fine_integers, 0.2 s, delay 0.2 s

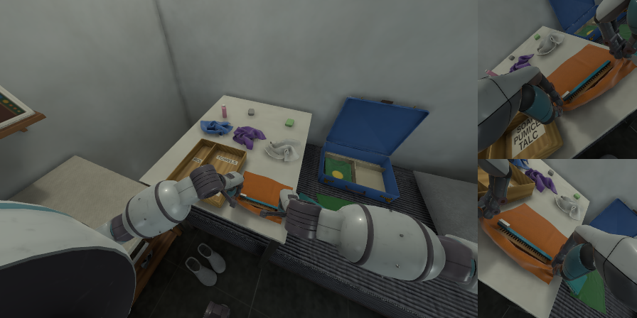R 489 -34 52, -3 -1 -100, 99 11 -3, 0, tips 19 50 153, 29 64 155, 6 59 153. L 484 179 56, -4 1 -100, -98 19 4, 0, tips 22 -51 151, 30 -69 154, 6 -65 152. Base. Head 22 49. Camera 173 29 689, 61 25 -75, 37 -93 0
48882,-3394,5170,-20896,-23251,424,0,1915,5049,15346,2852,6412,15510,568,5857,15340,48450,17878,5640,19894,-23996,-503,0,2161,-5138,15149,2979,-6905,15420,573,-6527,15237,0,0,0,3829,8491

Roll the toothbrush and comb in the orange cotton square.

50527,-3481,5355,-20264,-23323,1030,0,2355,7053,14607,2848,4957,14917,659,5508,15192,50397,17826,5901,19647,-23704,-1185,8,2274,-6268,14708,2929,-5817,15012,596,-6448,15206,12,1,0,3837,8484
